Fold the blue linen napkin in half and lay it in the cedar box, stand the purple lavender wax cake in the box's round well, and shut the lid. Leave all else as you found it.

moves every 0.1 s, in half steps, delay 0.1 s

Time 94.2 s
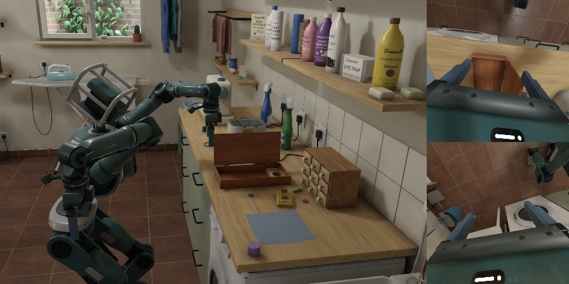C520 R408655506500600500492500600110e447605570 L498646664500600501493499600110e445606716

hold
R500496500 L500496500
R500488500e500488500 L500486500e500488500
R500474500e500472500 L500474500e500472500
R500462500e500460500 L500462500e500460500
R500454500e500456500 L500454500e499456499
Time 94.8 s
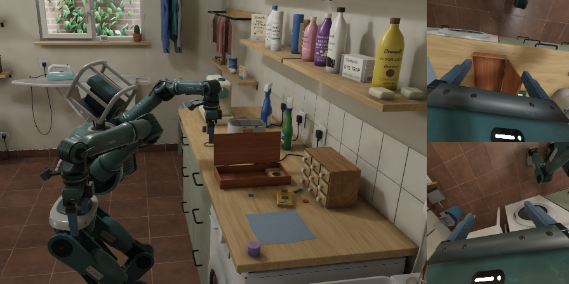C520 R408649506500600500492500600110e447600570 L498641664500600501493499600110e445600715

R500448500e499454501 L500448500e500456497
R500448500e497456500 L500448500e500456497
R500454500e500458500 L500454500e499458499
R500462500e500460500 L500462500e500458500
R500462500e500460500 L500462500e501460501
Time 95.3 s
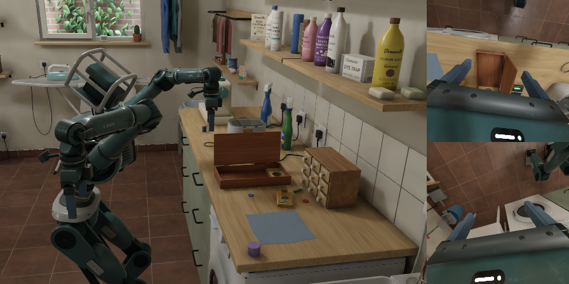C520 R408637506500600500492500600110e446590570 L498629664500600501493499600110e444591715

R500460500e500458500 L500460500e501460501
R500458500e500458500 L500458500e500458500
R500460500e500458500 L500460500e500458500
R500458500e500458500 L500458500e500458500
R500458500e500458500 L500458500e500458500
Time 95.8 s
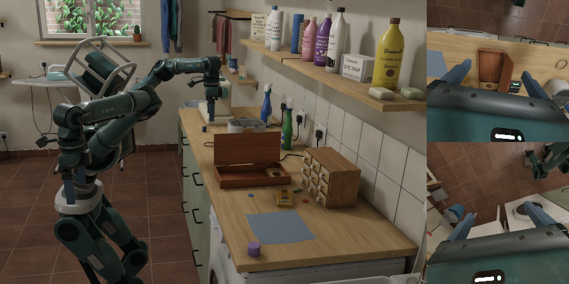C520 R408625506500600500492500600110e446577570 L498617664500600501493499600110e444578715

R500458500e500460500 L500458500e500458500
R500460500e500460500 L500460500e500458500
R500464500e501460499 L500464500e501460501
R500472500e503462500 L500472500e501460504
R500484500e501476499 L500484500e501474504
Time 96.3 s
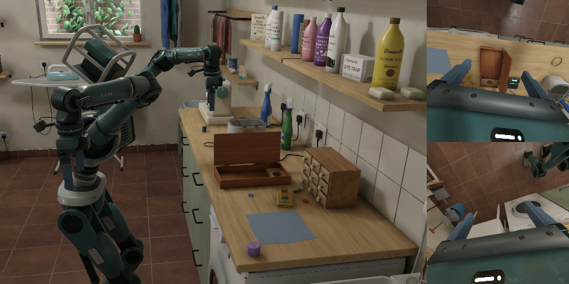C520 R408615506500600500492500600110e447566570 L498607664500600500493500600110e445567715

hold
hold
hold
hold
hold
B501500503
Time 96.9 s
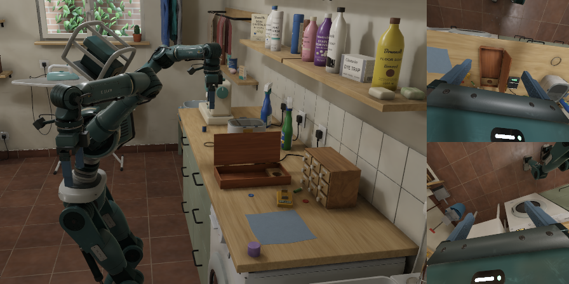C520 R408615506500600500492500600110e447565570 L498607664500600500493500600110e445566716

B502500510
B505501521
B508502533
B511502544
B513502554
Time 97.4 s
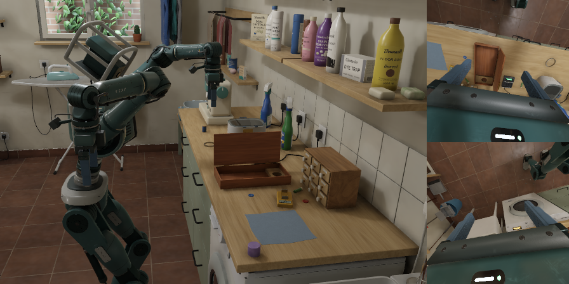C520 R425615511500600500483500599110e457565578 L499606676500600501484499599110e441565722

B515503562
B516504568
B517504573
B518504577
B519504580
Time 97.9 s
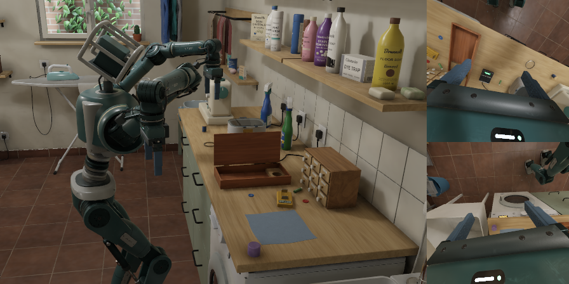C520 R468615530500600500458500591110e482565604 L498606709500600500459500591110e430565739

B519504580
B518504577
B517504573
B516503568
B515503562
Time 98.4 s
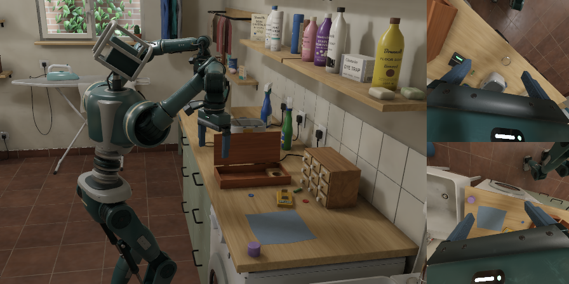C520 R507615564500600500434500576110e501565638 L486606743500600500435500576110e412565754

B513503555
B511502545
B508501535
B505501523
B503501512
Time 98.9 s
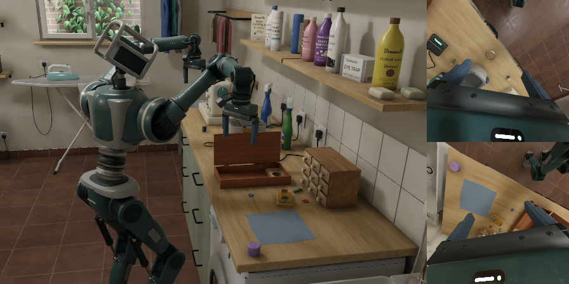C520 R524615586500600500424500565110e506565657 L476607760500600500424500565110e402565759

hold
hold
R501504499500500500460
R509516495500506500460
R520532489500512500460
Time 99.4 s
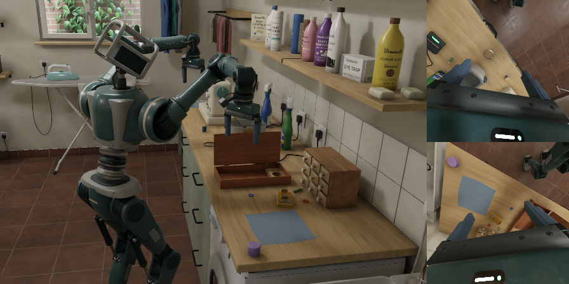C520 R526616587500600500424500565101e507566659 L475606761500600500424500565110e401565760

R537554481500520500465
R549572473500526500500
R554582470500530500500
R557586470500532500500
R559586469499532499500
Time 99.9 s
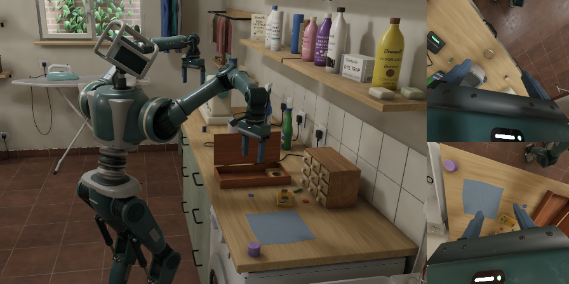C520 R539635580500600500442500581066e518577652 L475606761500600500424500565110e401565760

R559586469499530499500
R557586470500532500500
R556586469500532500500
R556584469499530499500
R553576471500528497500
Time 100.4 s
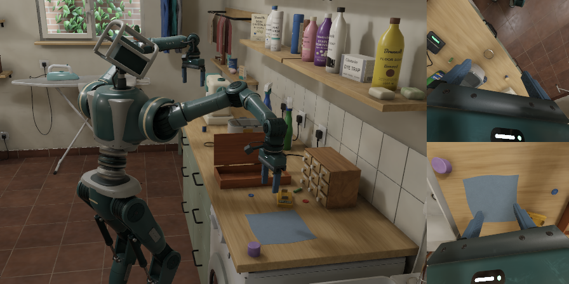C520 R554658572499600500467499595066e526592640 L475606761500600500424500565110e401565760

R541558480500522497500
R526538486499514499500
R513518493499506499500
hold
hold
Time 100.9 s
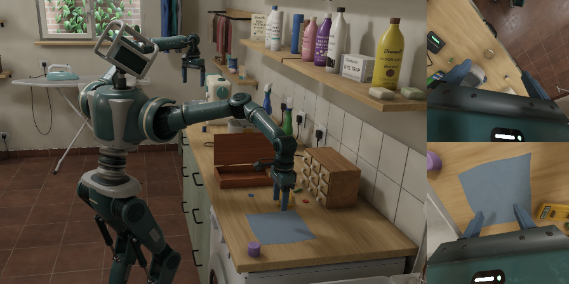C520 R560668569500600500479500598066e527598634 L475606761500600500424500565110e401565760

hold
hold
R501500501
hold
R501500501
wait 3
R501516501
R501534501
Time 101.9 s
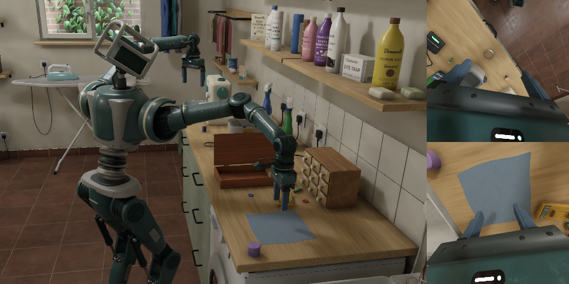C520 R560669569500600500478500598066e527598634 L475606761500600500424499565110e401565760

R503554503
R504566504
R503564503
R503552500
R503540500
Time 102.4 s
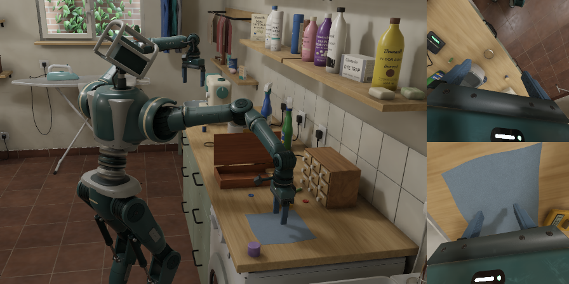C520 R561684570500600500478500598066e528605632 L475606761500600500424499565110e401565760

R500532500500498500500
R499518499
hold
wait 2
R501502501
R501504501
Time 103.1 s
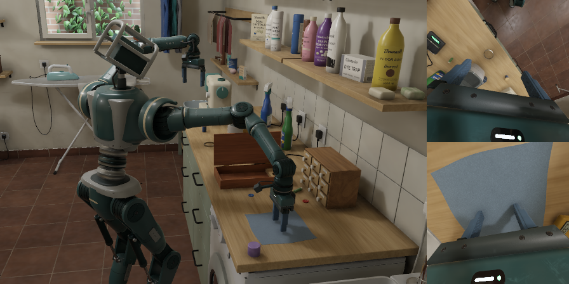C520 R561689570500600500478500597066e529607631 L475606761500600500424499565110e401565760

R500506500
R499508499
R500508500
R500506500
hold
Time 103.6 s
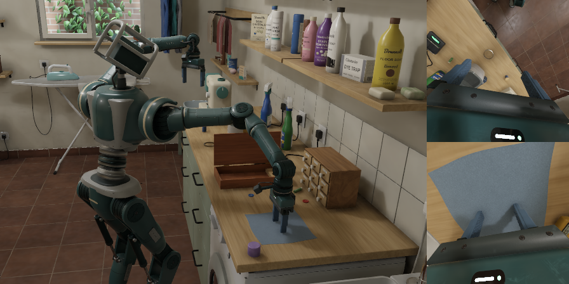C520 R561690570500600500478500597066e529607631 L475606761500600500424500565110e401565760

R500508500
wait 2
R500508500500500500490
R500506500
hold
R500508500499502501497
hold
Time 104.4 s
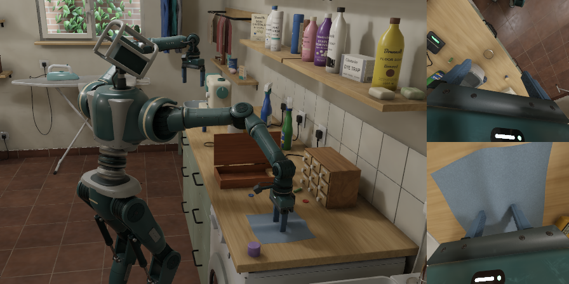C520 R561690570500600500478500597053e529607631 L475606761500600500424500565110e401565760

R500506500500500500500
R500506500500500500492
hold
R500508500
hold
R501506499500500500490
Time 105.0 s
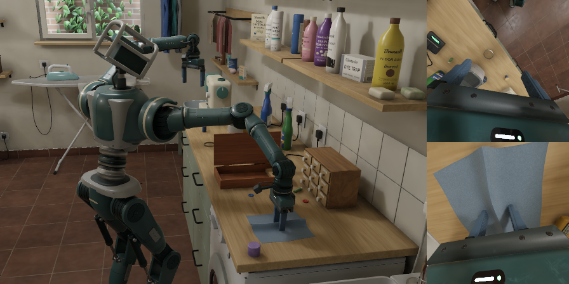C520 R561690570500600500478500598045e529607631 L475606761500600500424500565110e401565760

hold
R500508500
R500508500
R500508500500500500490
hold
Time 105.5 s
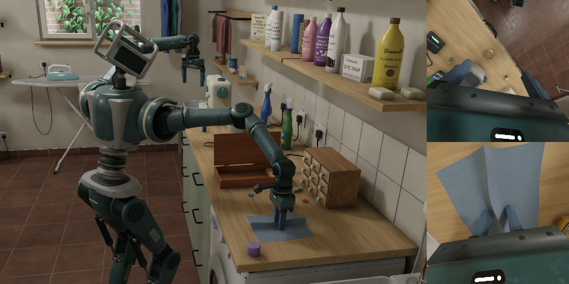C520 R561690570500600500478500598035e529607631 L475606761500600500424500565110e401565760

R500506497
R500506497500500500497
hold
R500508500
R500508500499500501492
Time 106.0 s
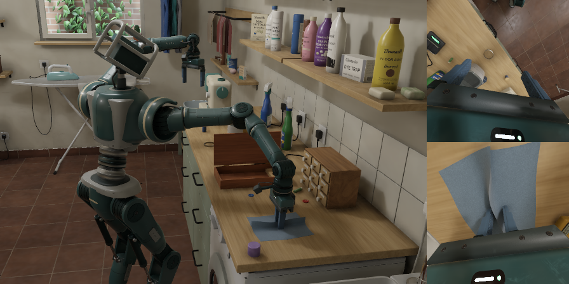C520 R561690570500600500478500597023e529607631 L475606761500600500424500565110e401565760

hold
hold
hold
R500506497500502500493
hold
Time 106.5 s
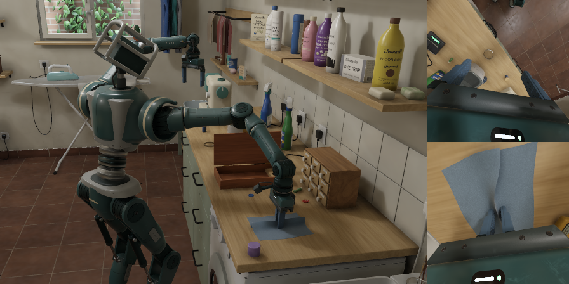C520 R561690570500600500477500597015e529608631 L475606761500600500424500565110e401565760

R499508499500500500497
R500508500
R500508500500500500505
hold
R501502499
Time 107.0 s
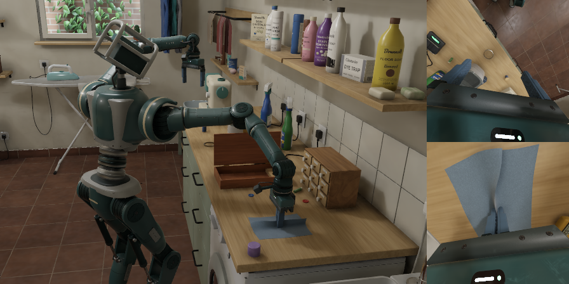C520 R561690570500600500478500597004e529607631 L475606761500600500424500565110e401565760

hold
R500502500
hold
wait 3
R500502500500500500495
hold
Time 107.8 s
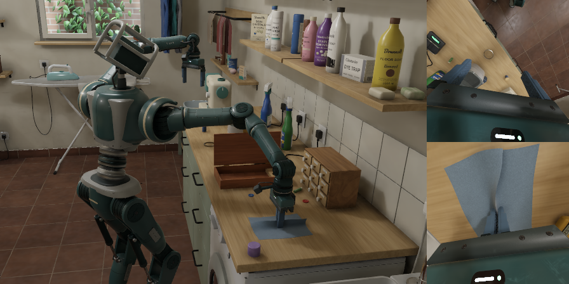C520 R562690570500600500478500598003e529607631 L475606761500600500424499565110e401565760

hold
hold
R500498500
R501482501
R500460503
R498436504
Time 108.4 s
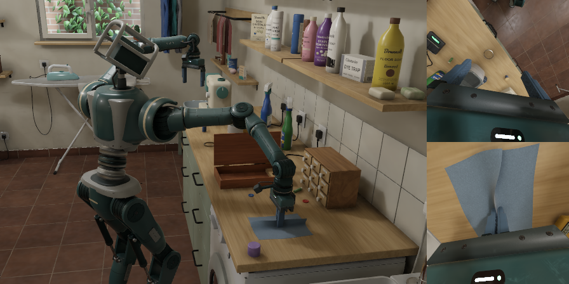C520 R562688570500600500478500598002e529607632 L475606761500600500424499565110e401565760

R498420504
R500412506
R498416510
R491426528
R483440552
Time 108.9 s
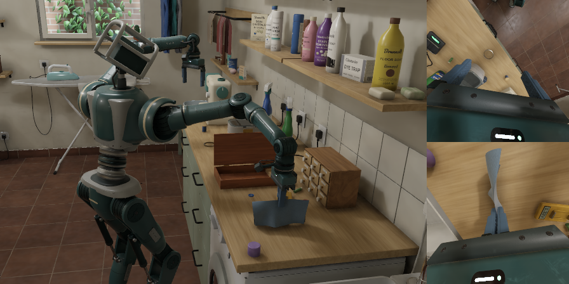C520 R561667571501600500478500598002e527598637 L475606761500600500424499565110e401565760

R477464574
R473486587501502501500
R471498594
R470500596
R468500594
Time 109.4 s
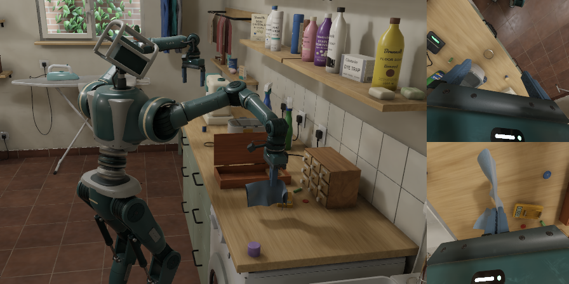C520 R555659591501600500479500598002e523591657 L475606761499600500424499565110e401565760

R468500594500502503500
R471500594e454490583
R471502594
R473508590
R474518583500502500500
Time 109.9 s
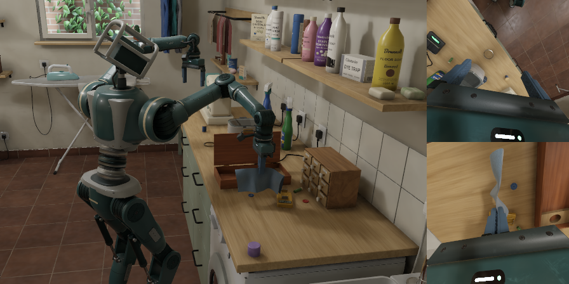C520 R547659616500600500480500598002e512588681 L475606761499600500424499565110e401565760

R480532572
R486544561
R488550553
R489550552
R490542554
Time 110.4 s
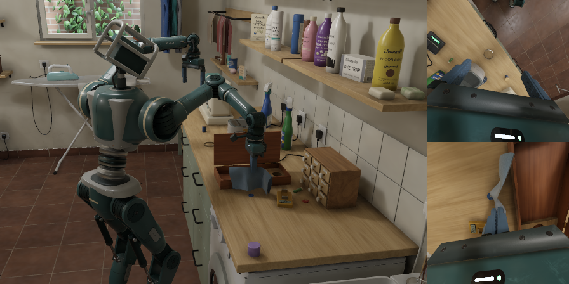C520 R542668635500600500480500598002e502594695 L475606761499600500424499565110e401565760

R489534555
R489526555
R489518558
R489512558
R489508555e460498522
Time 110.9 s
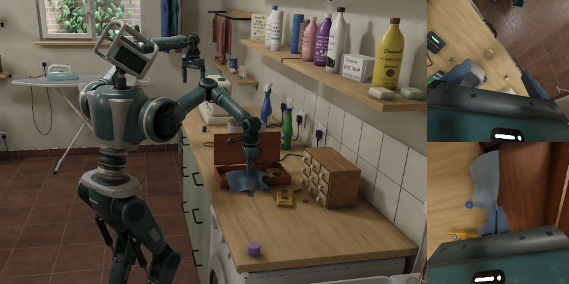C520 R539677652500600500480500598002e490599706 L475606761500600500424499565110e401565760

R489508555
R490508554
R492514547
R492520535e481496507
R494526525e497486497
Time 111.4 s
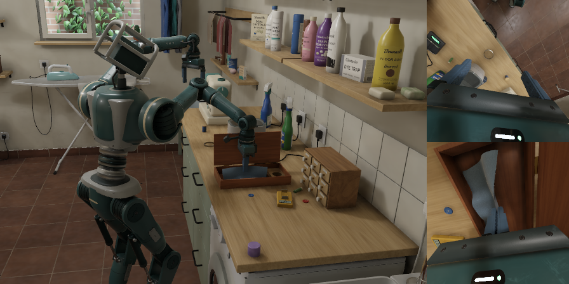C520 R536679664500600500480500598002e482600710 L475606761500600500424499565110e401566760

R497528517e503482494
R498528513e507488493
R498524507e507496496
R500514503e504498499
hold
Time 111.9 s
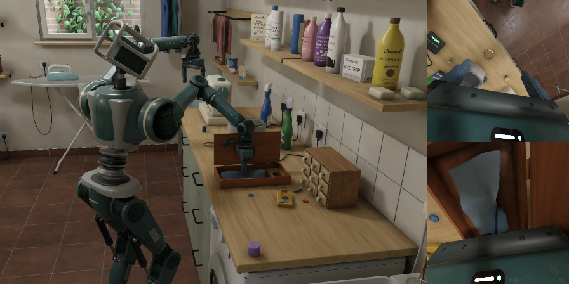C520 R535687669500600500481500598002e482597709 L475606761500600500424499565110e401565760

R500500500
hold
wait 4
R500500500500500500522
hold
hold
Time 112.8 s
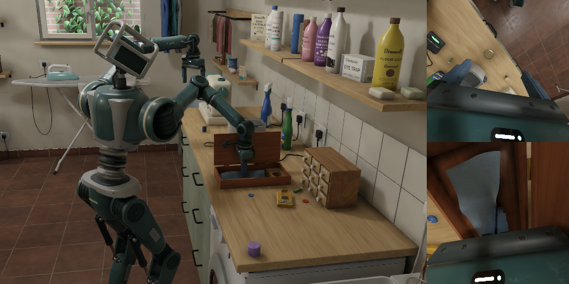C520 R535687669500600500480500598005e482597709 L475606761500600500424499565110e401565760

hold
hold
hold
R501498499
R503484497
R510470499
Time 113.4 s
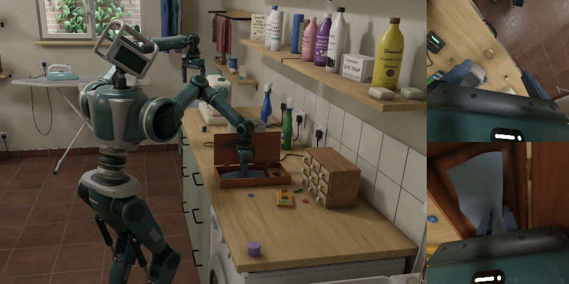C520 R535687669500600500480500598024e482597709 L475606761500600500424499565110e401565760

R526468495
R544476491
R557494490
R560510493
R547522508506500500500
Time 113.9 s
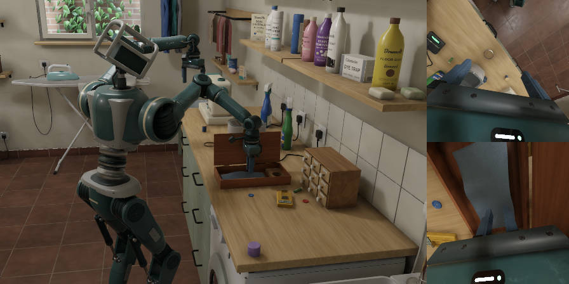C520 R544681667500600500480500598024e487595706 L475606761500600500424499565110e401565760

R529526522508500500500
R512526530510500502500
R502518528508500500500
R500510517
hold
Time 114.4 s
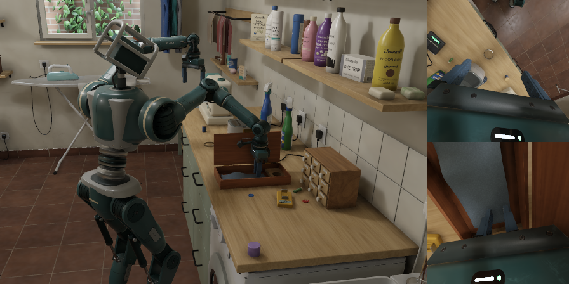C520 R551687673499600507480493598024e494599703 L475606761500600500424499565110e401565760

hold
R500496497
R500480497497500500500
R500462494494500500540
R500444489492500500540
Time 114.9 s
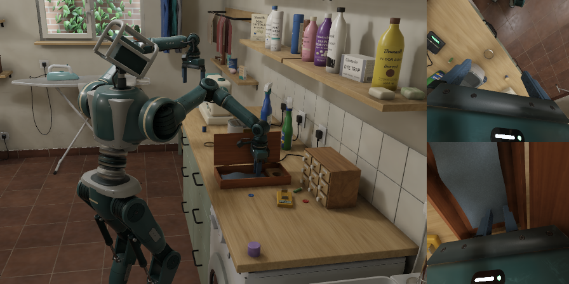C520 R551684673499600505480495598024e492598704 L475606761500600500424499565110e401565760

R498436477490500498540e483468500
R490446449
R482464420
R478478402
R481486396
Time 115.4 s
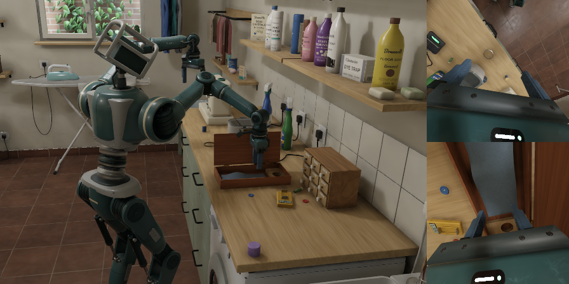C520 R549672662500600500481500598062e491591702 L475606761500600500424500565110e401565760

R484494394e548482454
R485500392499500501500e553484446
R488502392e555488439
R491504392
R491504392
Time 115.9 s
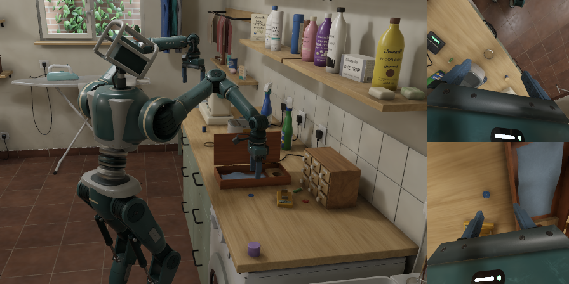C520 R545670633500600500481500598065e504586689 L475606761500600500424500565110e401565760

R491504392
R491504392
R491506392
R491506392
R491504392500500500500e533504407
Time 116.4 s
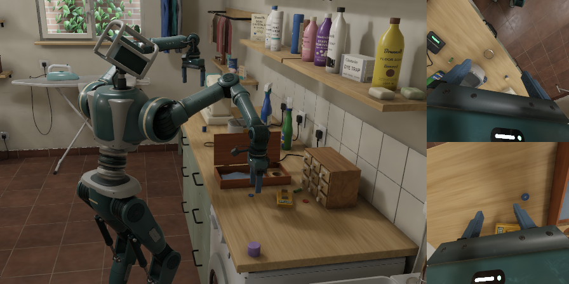C520 R542671604500600500481500598065e518587668 L475606761500600500424500565110e401566760

R491504392
R491504392
R490504391
R491504392
R491506392
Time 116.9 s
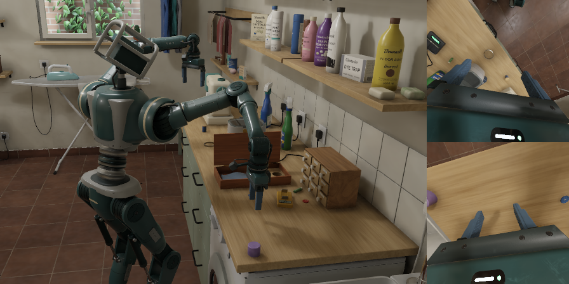C520 R539672571499600501480499598065e525592637 L475607761500600500424500565110e401565760

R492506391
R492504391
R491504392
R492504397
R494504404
